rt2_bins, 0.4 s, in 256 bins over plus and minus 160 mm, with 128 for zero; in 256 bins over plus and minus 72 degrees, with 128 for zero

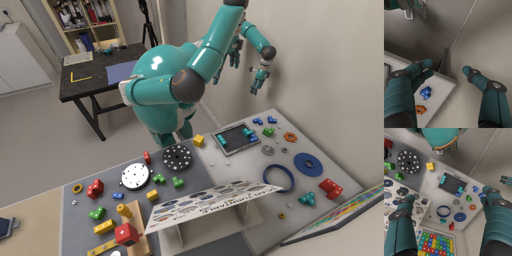R 303 30 401, 0 0 -100, 0 100 0, 126, tips 0 -75 146, 12 74 147, -12 74 147. L 355 407 105, 1 0 -100, 8 100 0, 56, tips 0 37 145, 12 -36 147, -12 -36 147. Base. Camera 575 -540 787, -40 50 -76, 80 61 -2

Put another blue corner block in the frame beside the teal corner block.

0 128 128 128 128 128 128 0 128 128 128 128 128 128 128 128 128 151 93 128 129 127 64 139 128 128 128 128 128 128 128 128 128 128 128 128
